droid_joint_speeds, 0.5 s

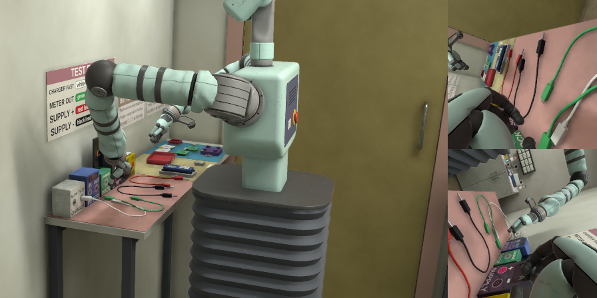R joints 49 89 -74 104 -25 42 39, 427 -295 131, 43 29 -86, -6 95 29, 7, tips 14 25 91, 15 54 91, 5 36 62. L joints 97 31 -121 97 21 -4 46, 440 -24 57, 37 -7 -93, 20 98 0, 11, tips 14 -23 91, 15 -56 92, 5 -36 62. Torso joints 335. Base. Camera -278 1605 651, 22 -94 -25, -97 -24 6

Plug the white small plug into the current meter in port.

[0.00, 0.00, 0.00, 0.00, 0.00, 0.00, 0.00, 0.91, 0.000, 0.000, 0.000, 0.000, 0.000, 0.000, 0.000, 0.000, 0.000, -0.17, -0.01, 0.05, -0.09, -0.05, -0.03, -0.04, 0.86, 0.000, 0.000, 0.000, 0.000, 0.000, 0.000, 0.000, 0.000, 0.000, 0.000, 0.000, 0.000, 0.000]
